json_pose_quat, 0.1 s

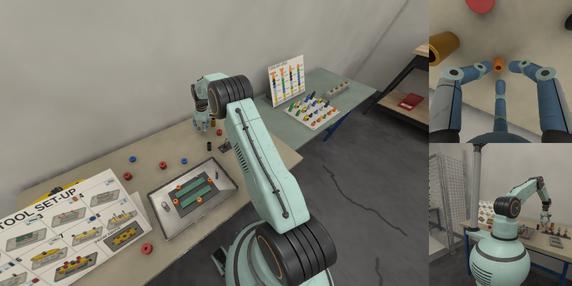R 613 -152 44, 1 0 -100, -19 98 0, 30, tips 0 -23 146, 20 12 146, -20 12 146. Base. Camera 35 166 694, 53 -37 -77, -57 -82 0
{"arm": {"position": [0.613, -0.152, 0.044], "rotation": [0.004, -0.094, 0.996, -0.002], "gripper": 0.030, "thumb": [0.000, -0.023, 0.146], "index": [0.020, 0.012, 0.146], "middle": [-0.020, 0.012, 0.146]}, "base": [0.000, 0.000, 0.000]}

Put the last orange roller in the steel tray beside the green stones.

{"arm": {"position": [0.613, -0.154, 0.031], "rotation": [0.005, -0.094, 0.996, -0.003], "gripper": 0.032, "thumb": [0.000, -0.024, 0.147], "index": [0.021, 0.012, 0.147], "middle": [-0.021, 0.012, 0.147]}}
